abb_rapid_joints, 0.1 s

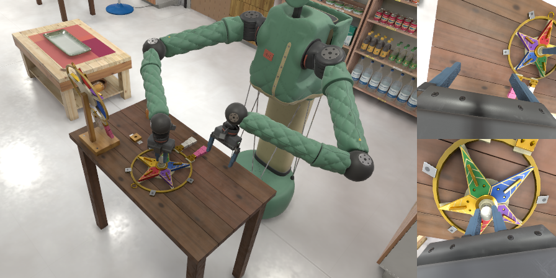R joints 81 26 -93 85 -98 82 -149, 855 -32 67, 0 0 -100, -49 87 0, 24. L joints 65 49 -66 120 -117 94 69, 724 195 176, 28 -2 -96, 9 -100 4, 110. Torso joints 681. Base. Camera 1505 829 1159, -55 -50 -66, -72 69 8
T_ROB_R: MoveAbsJ [81.4,25.7,-93.1,85.3,-97.5,82.4,-148.8], vmax, fine, tool0;
T_ROB_R: g_MoveTo 24.0;
T_ROB_L: MoveAbsJ [65.2,49.1,-65.7,119.9,-116.6,94.1,69.3], vmax, fine, tool0;
T_ROB_L: g_MoveTo 110.0;
Set_torso [681.1];
Set_base [0.0,0.0,0.0];

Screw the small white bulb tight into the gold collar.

T_ROB_R: MoveAbsJ [81.6,25.8,-93.3,85.3,-97.3,82.4,-137.3], vmax, fine, tool0;
T_ROB_R: g_MoveTo 22.8;
T_ROB_L: MoveAbsJ [65.3,49.1,-65.7,119.9,-116.6,94.1,69.3], vmax, fine, tool0;
Set_torso [680.2];
